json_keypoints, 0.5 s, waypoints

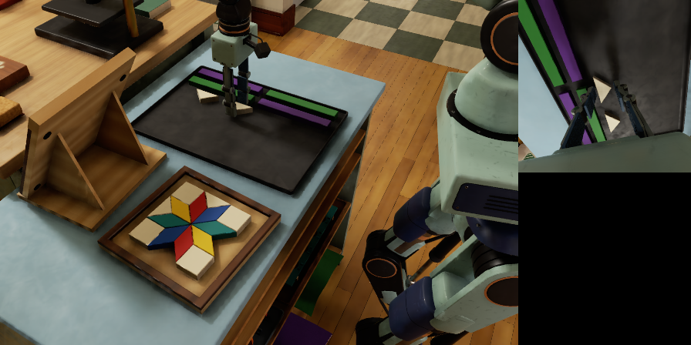R 515 -195 36, 1 0 -100, 27 96 0, 42. Base. Camera 253 678 689, 17 -70 -70, -97 -23 0
{"arm": {"points": [514.3, -194.9, 156.1, 506.7, -225.0, 36.2, 523.3, -165.7, 36.1]}, "base": [0.0, 0.0, 0.000]}

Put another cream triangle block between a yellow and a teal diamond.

{"arm": {"points": [514.3, -194.9, 156.2, 508.8, -217.7, 36.3, 521.3, -172.9, 36.2]}}
